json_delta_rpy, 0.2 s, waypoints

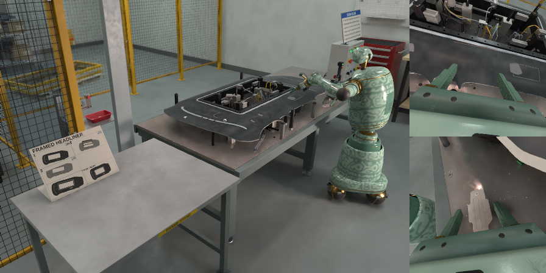R 471 -241 720, 15 75 -64, 98 -19 1, 71. L 491 435 1015, 76 -1 -65, 0 -100 1, 90. Base. Camera -713 2821 1872, 61 -66 -44, -74 -67 0

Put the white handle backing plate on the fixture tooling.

{"right": {"position": {"x": 1.5, "y": 2.3, "z": -9.9}, "rotation": {"roll": -0.1, "pitch": -0.1, "yaw": -0.1}, "grip": 0.63}, "left": {"position": {"x": 0.6, "y": 0.4, "z": 0.4}, "rotation": {"roll": -0.1, "pitch": 0.2, "yaw": -0.1}}, "base": {"forward": 0.1, "left": 0.4, "turn_left": 0.0}}
